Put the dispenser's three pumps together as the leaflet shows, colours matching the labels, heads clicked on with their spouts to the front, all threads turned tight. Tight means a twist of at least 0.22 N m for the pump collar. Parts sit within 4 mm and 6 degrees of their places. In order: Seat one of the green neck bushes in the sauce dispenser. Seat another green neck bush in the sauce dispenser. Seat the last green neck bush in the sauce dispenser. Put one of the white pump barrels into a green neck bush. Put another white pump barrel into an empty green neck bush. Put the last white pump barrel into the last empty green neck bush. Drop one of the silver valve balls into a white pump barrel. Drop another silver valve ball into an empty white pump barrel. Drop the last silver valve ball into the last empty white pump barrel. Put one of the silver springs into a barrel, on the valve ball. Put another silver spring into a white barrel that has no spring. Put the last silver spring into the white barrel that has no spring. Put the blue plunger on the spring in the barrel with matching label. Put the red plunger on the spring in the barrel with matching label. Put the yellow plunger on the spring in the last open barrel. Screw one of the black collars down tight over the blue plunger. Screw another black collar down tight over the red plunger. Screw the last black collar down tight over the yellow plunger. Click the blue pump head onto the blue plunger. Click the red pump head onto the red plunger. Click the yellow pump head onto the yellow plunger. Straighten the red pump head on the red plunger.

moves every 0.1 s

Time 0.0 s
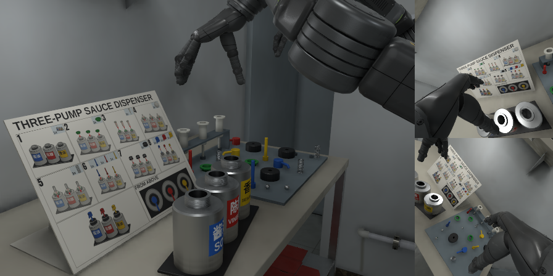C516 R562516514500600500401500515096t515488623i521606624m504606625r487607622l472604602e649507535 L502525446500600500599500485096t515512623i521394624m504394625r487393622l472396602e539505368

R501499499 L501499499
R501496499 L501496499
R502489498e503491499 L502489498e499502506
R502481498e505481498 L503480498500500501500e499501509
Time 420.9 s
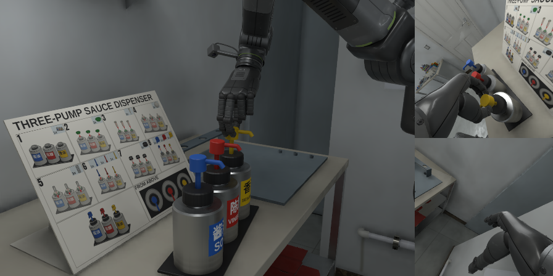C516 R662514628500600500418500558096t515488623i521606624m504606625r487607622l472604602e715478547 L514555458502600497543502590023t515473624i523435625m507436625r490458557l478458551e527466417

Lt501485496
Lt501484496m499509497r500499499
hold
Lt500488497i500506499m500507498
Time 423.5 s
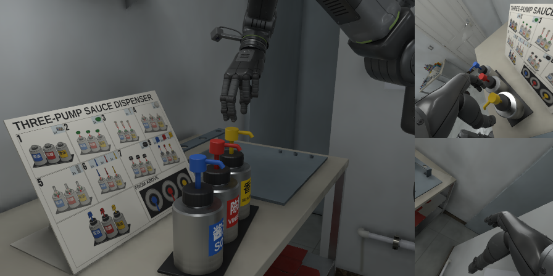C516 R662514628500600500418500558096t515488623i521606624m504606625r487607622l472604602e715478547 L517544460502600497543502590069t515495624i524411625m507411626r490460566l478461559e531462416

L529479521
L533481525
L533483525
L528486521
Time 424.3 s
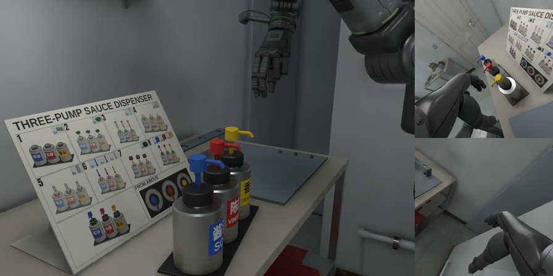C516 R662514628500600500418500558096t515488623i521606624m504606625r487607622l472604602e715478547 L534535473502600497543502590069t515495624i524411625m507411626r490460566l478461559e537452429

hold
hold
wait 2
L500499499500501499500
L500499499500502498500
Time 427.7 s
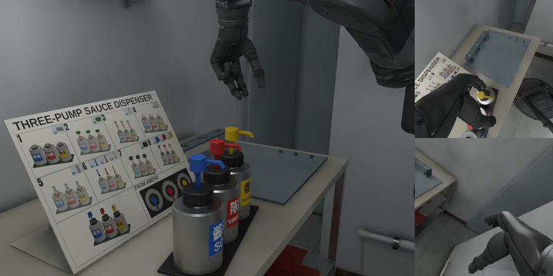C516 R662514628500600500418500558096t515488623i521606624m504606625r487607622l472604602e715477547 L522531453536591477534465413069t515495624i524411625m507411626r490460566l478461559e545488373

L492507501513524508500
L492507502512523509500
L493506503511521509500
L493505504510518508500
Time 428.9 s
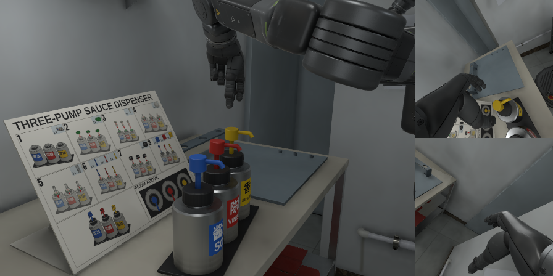C516 R662514628500600500418500558096t515488623i521606624m504606625r487607622l472604602e715478547 L513537457501600500478500403069t515495624i524411625m507411626r490460566l478461559e543505370

L501499501500500501500
hold
hold
hold
hold
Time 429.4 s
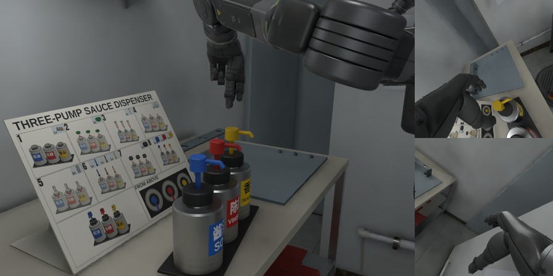C516 R662514628500600500418500558096t515488623i521606624m504606625r487607622l472604602e715477547 L513537457500600500478500403069t515495624i524411625m507411626r490460566l478461559e543505370

hold
hold
L500499501
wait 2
L501499501
hold
L501505500t500493500i500506500m500506500
L501515500t500488500i500512500m500511500
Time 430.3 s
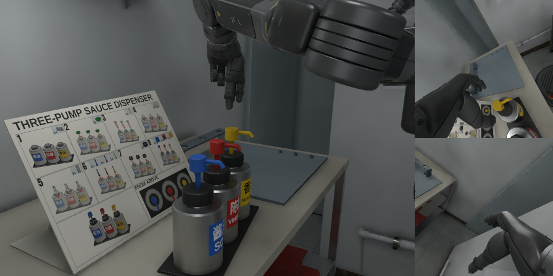C516 R662514628500600500418500558096t515488623i521606624m504606625r487607622l472604602e715477547 L513539457500600500478500403063t515492624i524414625m507414626r490460566l478461559e543505370

L501523499t500496500i500502500m500501499
L500527498t500491500i500504500m500503499r500499498l501500499
L500525498t500498500i500503500m500504500r500499500l501500500
L500521500i500503500m500503500
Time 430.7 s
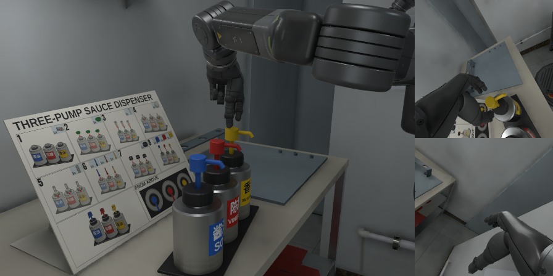C516 R662514627500600500418500558096t515488623i521606624m504606625r487607622l472604602e715478547 L513549456500600500478500402049t515484624i524421625m507420625r490459566l479461559e545506369

L501517501t500491499i500506500m500506500r500500498l500500499
L501514501t500501500i500501500m500501500r500501500l500500501
L501510500t500494500i500504500m500504500l500500499
Lt500504500i500499500m500501500l500500501
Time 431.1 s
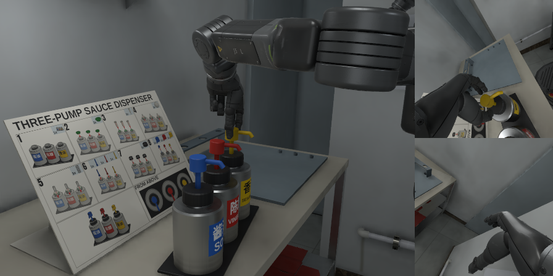C516 R662514628500600500418500558096t515488623i521606624m504606625r487607622l472604602e715478547 L513554457500600500478500403043t515482624i524423625m507422625r490460565l479461559e545507369

Lt500502500r500500501
Lm500499500
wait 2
Lt500495500i500505500m500505500
hold
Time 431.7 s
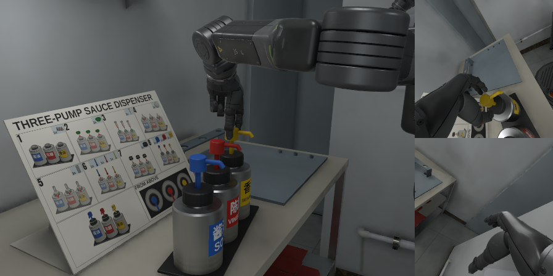C516 R662514628500600500418500558096t515488623i521606624m504606625r487607622l472604602e715477547 L513555456500600500478500403044t515483624i524424625m507424625r490460566l479461560e545507368

Lt500495500i500505500m500505500
Lt500496500i500505500m500505500
Lt500496500i500505500m500505500
Lt500496500i500505500m500505500
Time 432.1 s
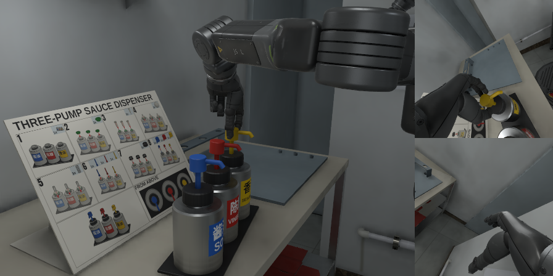C516 R662514628500600500418500558096t515488623i521606624m504606625r487607622l472604602e715477547 L513555456500600500478500403032t515477624i524430625m506430625r490460566l479461560e545507368

Lt500496500i500505500m500505500
Lt500496500i500505500m500505500
Lt500499500i500501500m500501500
Lt500493498i499503499m500502499r500499499l500500499
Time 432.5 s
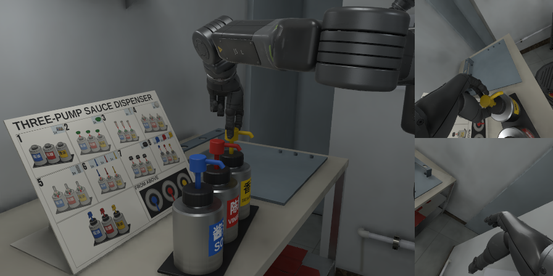C516 R662514628500600500418500558096t515488623i521606624m504606625r487607622l472604602e715477547 L513554457500600500478500403026t515475625i524434626m507434626r490460566l479461560e545507368

Lt501486496i499505498m500505497r500500497l500500497
Lt501482495i499508498m499508497l501500497
Lt501484496i499508498r500500497
Lt501484496i499509498m499509497r500500497l501499498
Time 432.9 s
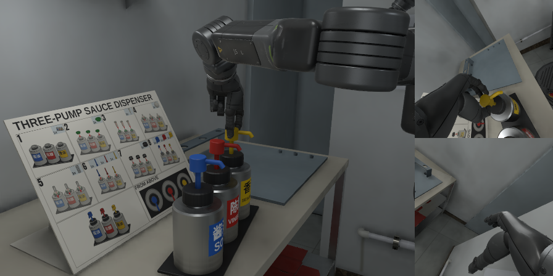C516 R662514628500600500418500558096t515488623i521606624m504606625r487607622l472604602e715478547 L513555456500600500478500403023t515472624i524434625m506434625r490460563l479461557e545507368

Lr500500497l501500498
Lr500500497l500500498
Lr500500497l500500498
L500500501500501500500
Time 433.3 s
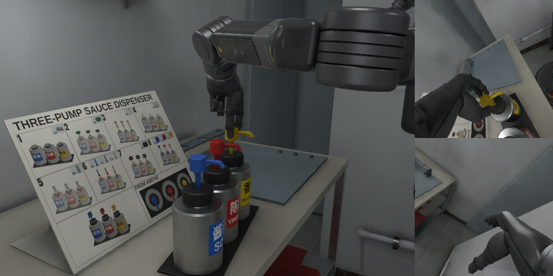C516 R662514628500600500418500558096t515488623i521606624m504606625r487607622l472604602e715477547 L513555456500600500478500403023t515473624i524435625m506435625r491460559l479460554e545507368

L500499502498504499500r500499497l500499498
L500499502496507498500
L500499503496508498500
L501499503496507499500r499499499l500499499
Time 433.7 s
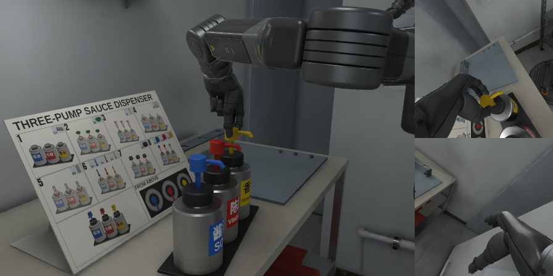C516 R662514628500600500418500558096t515488623i521606624m504606625r487607622l472604602e715477547 L513555457502600496469496405023t515473624i524435625m506435625r491459557l479460552e542507371

L501499502
L501499501499502500500
L501499500r500498499l500499499
hold
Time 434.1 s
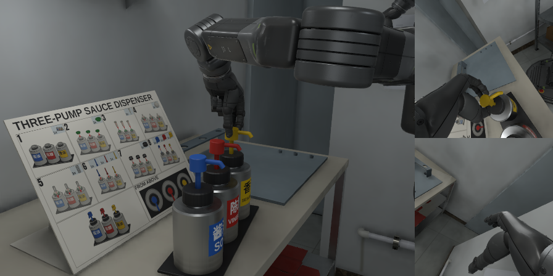C516 R662514628500600500418500558096t515488623i521606624m504606625r487607622l472604602e715477547 L513555457502600494466495406023t515473624i524435625m506435625r490458556l478458551e540506372

hold
Lt501492498i499504499m500504499
Lt500499500i500501500m500501500r500501500l500501501
Lt500501500i500499500m500499500
Lt500501500i500498500m500498500
Lt500501500i500497500m500497500
Lt500502500i500497500m500497500
Lt500508500i500491500m500492500r500500503l501501502
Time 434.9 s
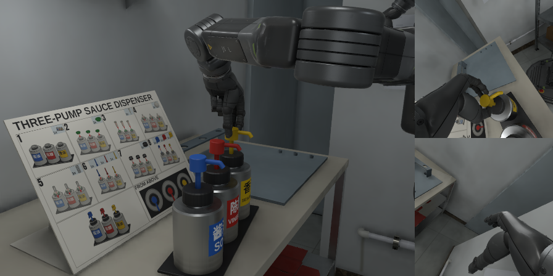C516 R662514628500600500418500558096t515488623i521606624m504606625r487607622l472604602e715478547 L513555457502600494466495406029t515476624i524432626m506431625r490458556l478459552e540506372

Lt500508500i500491500m500491500r500501503l501501503
Lr500502507
Lm501497500r500501505l501502503
Ll500501505
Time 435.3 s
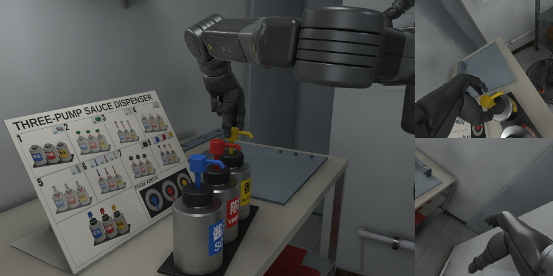C516 R662514628500600500418500558096t515488623i521606624m504606625r487607622l472604602e715477547 L513555457502600494466495406045t515483624i524423626m506423625r490460561l478460554e540506372

Lr500500502
Lr500500502
Lr500500502
Lr500500502l501500501
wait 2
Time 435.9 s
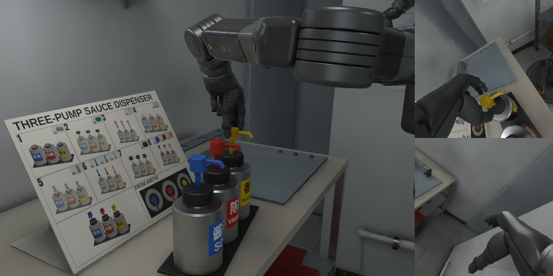C516 R662514628500600500418500558096t515488623i521606624m504606625r487607622l472604602e715477547 L513555457502600494466495406046t515484624i524423626m507423625r490460566l479461559e540506372

L501487501
L500475500
L500469498
L499471495500499500500e500502500
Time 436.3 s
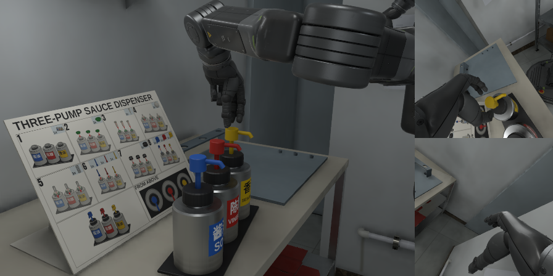C516 R662514628500600500418500558096t515488623i521606624m504606625r487607622l472604602e715477547 L513547457502600494466495406046t515484624i524423626m507423625r490460566l479461560e540506373

L496480486501497500500
L491489475502495501500
L487496464502493501500
L486499458503492501500
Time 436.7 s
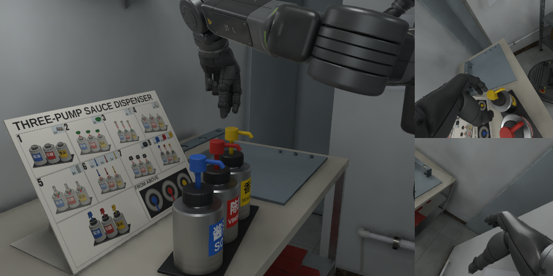C516 R662514628500600500418500558096t515488623i521606624m504606625r487607622l472604602e715478547 L510542448501600496472497404046t515484624i524423626m507423625r490460566l479461560e546507368

L487500459503492501500
L489502465502493501500
L492510477501495500500
L495518489
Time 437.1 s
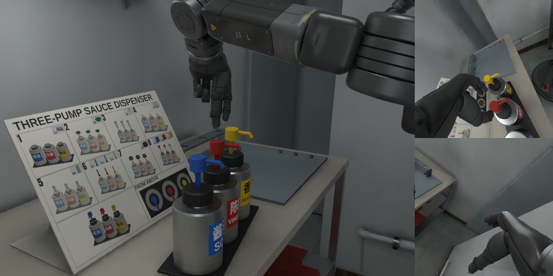C516 R662514627500600500418500558096t515488623i521606624m504606625r487607622l472604602e715478547 L505543433501600500482500402046t515484624i524423626m507423625r490460566l479461560e555509363

L498522497
L500522500
L501518501
L501514501
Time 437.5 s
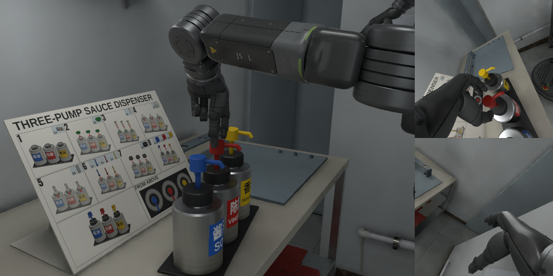C516 R662514627500600500418500558096t515488623i521606624m504606625r487607622l472604602e715478547 L504552432501600500482500402046t515484624i524423626m507423625r490460566l479461560e556512362

L500508501
hold
hold
hold
L501499501t500495500i500506500m500505500
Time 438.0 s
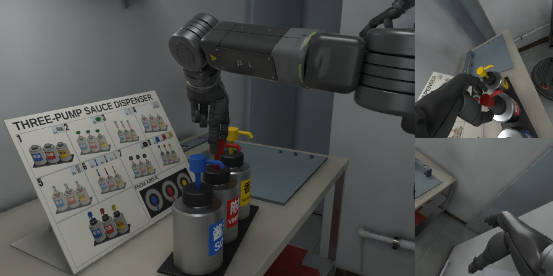C516 R662514627500600500418500558096t515488623i521606624m504606625r487607622l472604602e715478547 L504555432501600500482500402046t515483624i524423626m507423625r490460566l479461560e556512362

hold
Lt500495500i500506500m500505500
Lt500496500i500507500m500505500
Lt500496500i500507500m500505500
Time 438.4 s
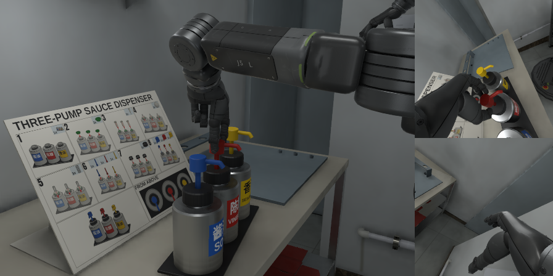C516 R662514627500600500418500558096t515488623i521606624m504606625r487607622l472604602e715478547 L504555432501600500482500402032t515478624i524432626m507430625r490460566l479461560e556512362

Lt500496500i500507500m500505500
Lt500496500i500507500m500505500
Lt500498500m500505500
Lt500501500i499501499m500505500
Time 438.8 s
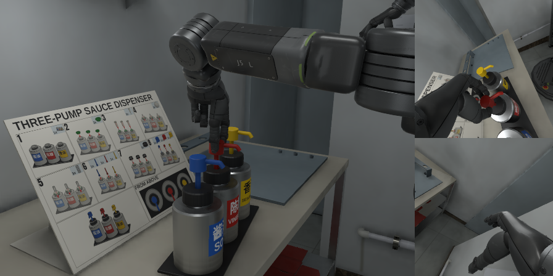C516 R662514627500600500418500558096t515488623i521606624m504606625r487607622l472604602e715478547 L504554432501600500482500402025t515476625i525437626m507435626r490460566l479461560e556512362

Lt500497500i499504499m500501500
Lt501489498i499507499m500502499r500500499l500500499
Lt502482496i499509498m499504498r500500497l500500497
Lt501484496l501500497
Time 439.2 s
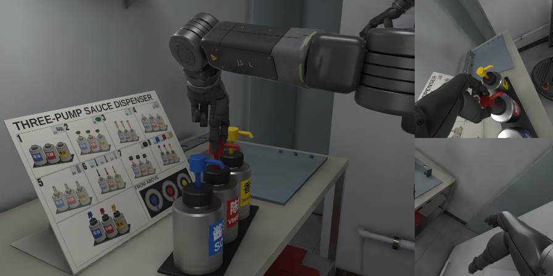C516 R662514627500600500418500558096t515488623i521606624m504606625r487607622l472604602e715478547 L504555432501600500482500402023t515475625i525438626m506436626r490460564l479461558e556512362

Lt501484496i498510497m500507497r500500497
Lr500500497l501499497
Li498511497
Lt502484496r500500497
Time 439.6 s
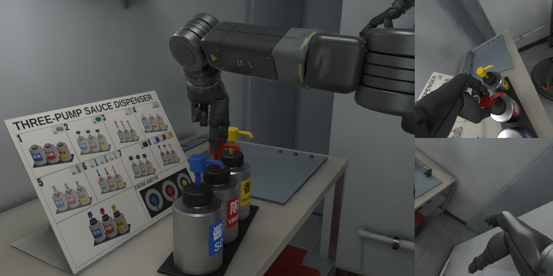C516 R662514627500600500418500558096t515488623i521606624m504606625r487607622l472604602e715478547 L504555432501600500482500402023t514475625i525438626m507436625r490460561l479460555e556512362

Lr500500497l500500498
L501499502500505499500l500500498
L501499502499510498500t503483496r500499497l500500498
L500499503499512497500m499507497l500499498
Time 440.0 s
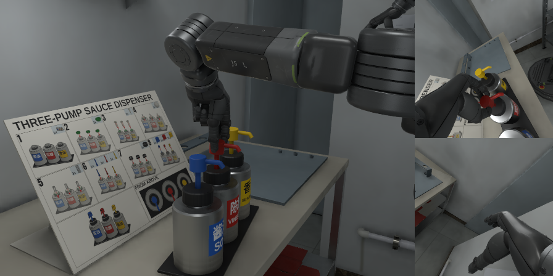C516 R662514627500600500418500558096t515488623i521606624m504606625r487607622l472604602e715478547 L505555433503600500474500403022t514475625i525438626m507436625r491459558l479460552e554513363

L500499502499511497500t503482495
L501499502500507498500m499508497r499499499
Li498511496l500499499
hold
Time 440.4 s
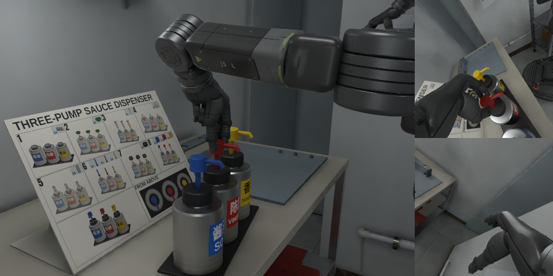C516 R662514627500600500418500558096t515488623i521606624m504606625r487607622l472604602e715478547 L505555433505600499466501406022t515475625i525438626m506436625r490458556l478459551e550513365

Lt503481495i497512496r500498499
hold
Lt501490498i499506498m500504499r500499500
Lt499500500i501500500m501500500r500501500
